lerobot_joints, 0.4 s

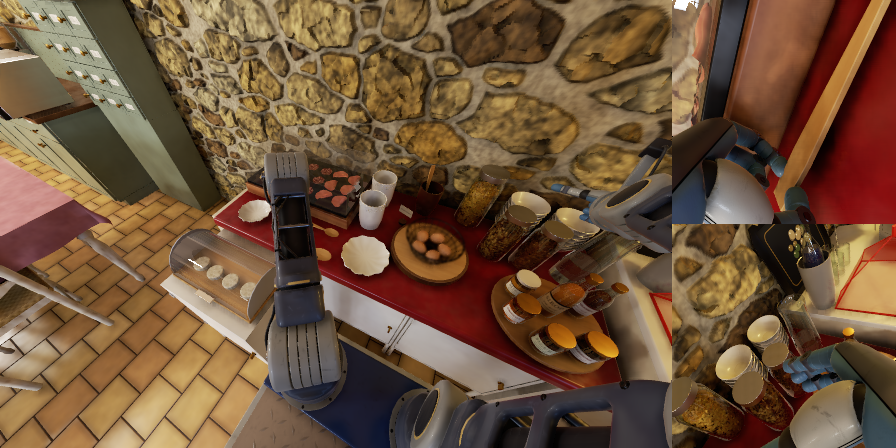R joints 11 -7 -6 123 12 10 79, 668 -238 464, 80 43 -43, 26 -88 -39, 81, tips 13 -10 103, 18 89 104, 3 90 105, -11 90 102. L joints 37 61 -6 95 -36 -23 -5, 689 521 9, 2 37 -93, -100 -1 -3, 6, tips 15 -25 90, 15 -52 91, 5 -37 55, -8 -34 50. Torso joints 508. Camera 132 37 768, 60 31 -74, 46 -89 0
{"right_j1.pos": 11.1, "right_j2.pos": -7.4, "right_j3.pos": -5.5, "right_j4.pos": 122.8, "right_j5.pos": 12.4, "right_j6.pos": 10.0, "right_j7.pos": 79.1, "right_grip.pos": 100, "right_thumb_x.pos": 12.5, "right_thumb_y.pos": -10.3, "right_thumb_z.pos": 103.3, "right_index_x.pos": 17.8, "right_index_y.pos": 89.0, "right_index_z.pos": 104.3, "right_middle_x.pos": 3.3, "right_middle_y.pos": 89.6, "right_middle_z.pos": 105.3, "right_ring_x.pos": -10.6, "right_ring_y.pos": 89.9, "right_ring_z.pos": 102.2, "left_j1.pos": 36.9, "left_j2.pos": 60.9, "left_j3.pos": -5.6, "left_j4.pos": 94.6, "left_j5.pos": -36.0, "left_j6.pos": -22.8, "left_j7.pos": -5.5, "left_grip.pos": 8, "left_thumb_x.pos": 15.0, "left_thumb_y.pos": -25.2, "left_thumb_z.pos": 89.9, "left_index_x.pos": 15.4, "left_index_y.pos": -51.6, "left_index_z.pos": 91.4, "left_middle_x.pos": 5.3, "left_middle_y.pos": -37.0, "left_middle_z.pos": 54.8, "left_ring_x.pos": -8.3, "left_ring_y.pos": -34.0, "left_ring_z.pos": 49.9, "t1.pos": 507.8}

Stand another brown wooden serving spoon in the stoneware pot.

{"right_j1.pos": 11.1, "right_j2.pos": -7.4, "right_j3.pos": -5.5, "right_j4.pos": 122.8, "right_j5.pos": 12.4, "right_j6.pos": 10.0, "right_j7.pos": 79.1, "right_grip.pos": 100, "right_thumb_x.pos": 12.5, "right_thumb_y.pos": -10.3, "right_thumb_z.pos": 103.3, "right_index_x.pos": 17.8, "right_index_y.pos": 89.0, "right_index_z.pos": 104.3, "right_middle_x.pos": 3.3, "right_middle_y.pos": 89.6, "right_middle_z.pos": 105.3, "right_ring_x.pos": -10.6, "right_ring_y.pos": 89.9, "right_ring_z.pos": 102.2, "left_j1.pos": 22.0, "left_j2.pos": 51.6, "left_j3.pos": -18.9, "left_j4.pos": 105.1, "left_j5.pos": -21.6, "left_j6.pos": -26.2, "left_j7.pos": -14.0, "left_grip.pos": 5, "left_thumb_x.pos": 15.0, "left_thumb_y.pos": -26.2, "left_thumb_z.pos": 89.9, "left_index_x.pos": 15.4, "left_index_y.pos": -48.6, "left_index_z.pos": 90.2, "left_middle_x.pos": 5.3, "left_middle_y.pos": -37.0, "left_middle_z.pos": 55.6, "left_ring_x.pos": -8.3, "left_ring_y.pos": -35.2, "left_ring_z.pos": 49.4, "t1.pos": 508.0}
